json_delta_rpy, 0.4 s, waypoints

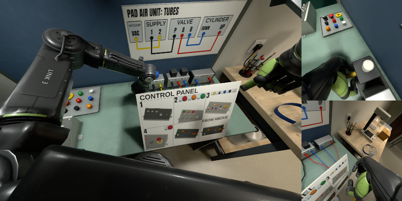R 341 -238 322, 0 25 -97, 56 -80 -20, 14, tips 17 27 106, 17 68 107, 6 43 74, -10 40 66, -21 39 60. L 525 146 41, 47 -17 -87, 33 -88 35, 15, tips 16 -26 106, 18 -68 107, 7 -43 69, -10 -40 60, -22 -41 54. Base. Head 10 55. Camera 94 11 549, 56 10 -82, 17 -99 0

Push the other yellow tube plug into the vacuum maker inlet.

{"right": {"position": {"x": 0.0, "y": 0.1, "z": 0.0}, "thumb": {"thumb_x": -0.2, "thumb_y": -0.3, "thumb_z": -0.2}, "index": {"index_x": 0.7, "index_y": 0.2, "index_z": 0.0}, "middle": {"middle_x": 0.0, "middle_y": 0.1, "middle_z": 0.2}, "ring": {"ring_x": 0.0, "ring_y": 0.0, "ring_z": -0.2}, "little": {"little_x": 0.2, "little_y": -0.1, "little_z": 0.1}}, "left": {"position": {"x": -8.3, "y": 3.7, "z": 16.7}, "thumb": {"thumb_x": 0.4, "thumb_y": 0.3, "thumb_z": 0.2}, "index": {"index_x": 0.0, "index_y": -0.5, "index_z": -0.2}, "middle": {"middle_x": 0.0, "middle_y": 0.2, "middle_z": 4.4}, "ring": {"ring_x": 0.0, "ring_y": -0.1, "ring_z": 5.1}, "little": {"little_x": 0.3, "little_y": 0.7, "little_z": 3.5}}, "head": {"pan": -0.1, "tilt": 0.0}}
